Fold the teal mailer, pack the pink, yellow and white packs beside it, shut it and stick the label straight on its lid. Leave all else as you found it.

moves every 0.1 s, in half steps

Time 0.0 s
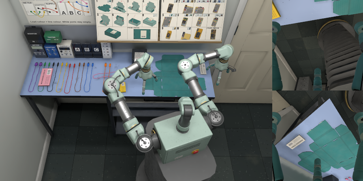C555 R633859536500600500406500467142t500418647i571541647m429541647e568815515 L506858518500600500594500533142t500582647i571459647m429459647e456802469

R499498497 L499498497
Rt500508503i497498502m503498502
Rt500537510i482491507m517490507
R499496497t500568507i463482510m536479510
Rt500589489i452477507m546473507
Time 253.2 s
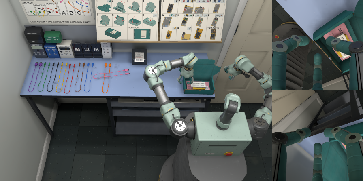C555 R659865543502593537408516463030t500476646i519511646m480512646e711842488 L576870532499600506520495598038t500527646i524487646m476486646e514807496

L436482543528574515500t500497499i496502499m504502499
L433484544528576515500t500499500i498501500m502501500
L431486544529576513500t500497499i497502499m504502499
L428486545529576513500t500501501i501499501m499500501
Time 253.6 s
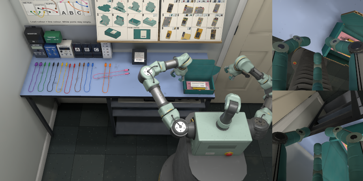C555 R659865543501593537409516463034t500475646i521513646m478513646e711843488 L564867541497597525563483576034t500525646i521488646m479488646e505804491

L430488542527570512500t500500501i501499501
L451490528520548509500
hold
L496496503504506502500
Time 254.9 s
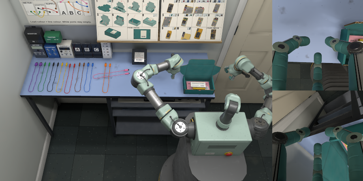C555 R659865543502593537408516463034t500475646i522513646m478513646e711842487 L555865547501593538585479548035t500525647i522487647m478488647e496805485

R496498532t500497500i503501500m498501500 L503498533t500503500i502499500m498498500
R492498566 L508498566
R477500576t500498500m498501500 L522500578
R465502561e431518536 L537500558
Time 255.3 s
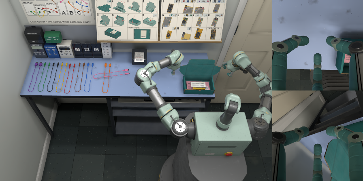C555 R657866554501593537408516463039t500472647i524514646m476514646e705844491 L557866558501593537585479549040t500528647i524486647m476486647e501806489

R446498532e435510533 L556496528
R433494510503502499500 L566494504
R430494499502504501500 L570494492501498498500
R433494498501508503500 L567496493500494496500
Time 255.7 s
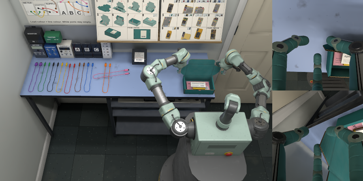C555 R646866556502593537408516465040t500472647i524514646m476514646e695844496 L569865560502593538584479549040t500528647i524486647m476486647e510805494

R438496501501518507500 L564496496499482493500
R441494500502532513500 L558496497499468488500
R446492498503550520500e459486517 L552492496500450479500
R454490498502562526500e466486513 L544490494500436475500
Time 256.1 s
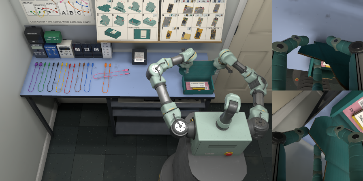C555 R635865557502593537401508486040t500472647i524514646m476514646e688841500 L579865560502593537569472567040t500528647i524486647m476486647e519805498

R472490494501566528500e482484508 L528490490499432472500
R485490490501564528500e495482504 L511492488500436475500
R500492487502562526500e510486499 L499494488500438475500
R503492486502560526500e510488499 L497492489500440475500
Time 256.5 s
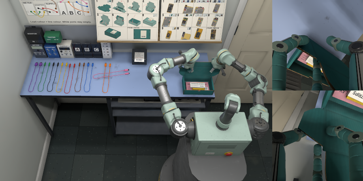C555 R633864556502593538404491526041t500471647i526513646m476514646e687837501 L581864558501593538532464588042t500528647i525487647m475483647e520807499

R503492486502560526500t500501500 L498492487499440472500
R500492484500560530500i498501500 L499494486497442471500m500504499
R497492485499558531500i496502500 L500492484498442470500i498497500m500506499
R495492484499556531500 L502494483496444469500i497496500
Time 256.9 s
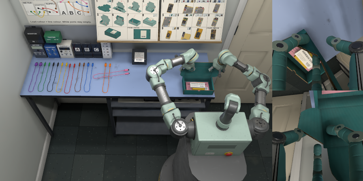C555 R633863554499593537423475558041t500471647i526513647m476514646e690834500 L581863556504593537492463593042t500528647i526488647m476482647e518810499

R490494481499544531500i496503500 L510494481499454468500m500507499
R482494479503528529500i496503500 L516496479500470470500i497496500m499507499
R474496477508498518500t500501500 L523496474506500480500m499507499
R469498474515474506500e500540496 L530498470513526493500i497495499m498506499
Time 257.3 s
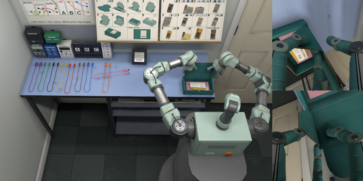C555 R629863550490591540435463566040t500471647i522515647m476514646e694835498 L584863552514591539475465590040t500528647i526488647m476488646e514814498

R469500474518462496500i501500500e496548495 L531500471520540501500i496495499
R476502478516466495500t500503499i502499500 L527502476519534503500i495495499m499499501
R504500497502498501500 L497500496501502498500i493496499m500496501
R533496518486526506500t500504499 L469498520484474496500m500496501
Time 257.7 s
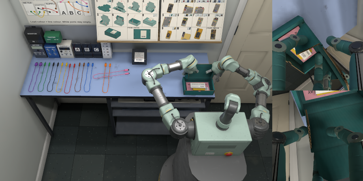C555 R627863548486589544427460556040t500471647i524514647m476514646e694841497 L586863550518589543486459590041t500528647i526484647m475488646e511816497

R550490529483524502500 L455492533482478499500i493498499
R547484527488500496500t500502499 L459486530489502503500
R539470507496488500500 L463470510496512500500i497500500m500499500
R533454488501490507500t500499500 L465454493499508493500i500502500
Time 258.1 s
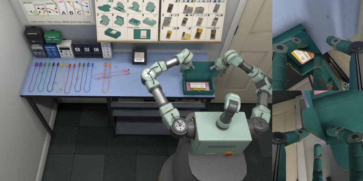C555 R635860552486592538429464561038t500474646i524514647m476514646e696836497 L579860555517591537483466593039t500528647i520483646m475486647e510814496

R532442474502496513500t500498501 L466442479500502487500i503503501
R529444472501498514500 L469444477500502487500i504503501
R519460481e522494489 L479462484
L490482493500500496500
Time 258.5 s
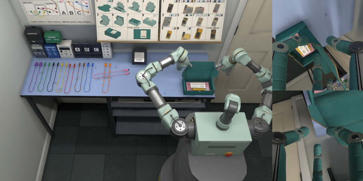C555 R639851548479590539431458560040t500472647i524514647m476514646e704833493 L574852551524590537482467593040t500528647i524486647m476486647e502812491

Li501500500
hold
hold
R478476490529500488500 L487500507486480483500
